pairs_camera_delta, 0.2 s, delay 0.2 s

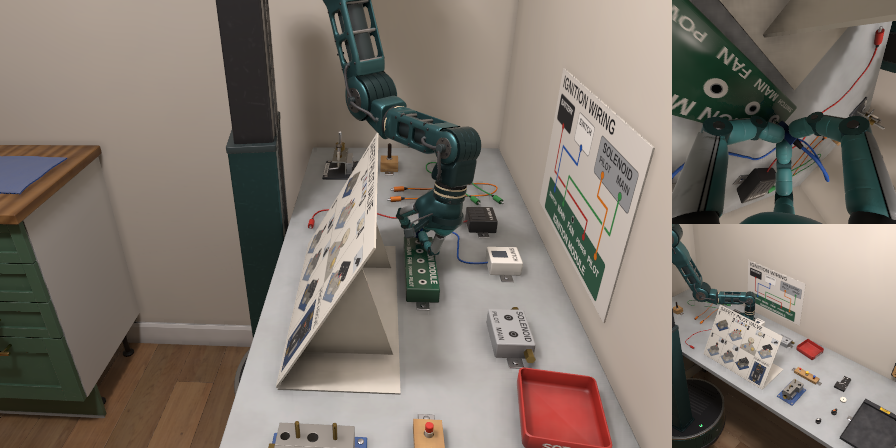R 176 21 1141, -23 41 88, -17 -91 38, 10, tips 0 -9 133, 13 8 137, -13 8 137. Base. Camera 1490, -3 -87 -50

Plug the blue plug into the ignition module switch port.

position x=+0 y=+4 z=-1 rotation rx=-6.6 ry=+1.2 rz=-2.8 grip=-10 thumb thumb_x=+0 thumb_y=+0 thumb_z=+0 index index_x=-9 index_y=-5 index_z=-6 middle middle_x=+9 middle_y=-5 middle_z=-6 | base forward=+0 left=+0 turn_left=+0.0
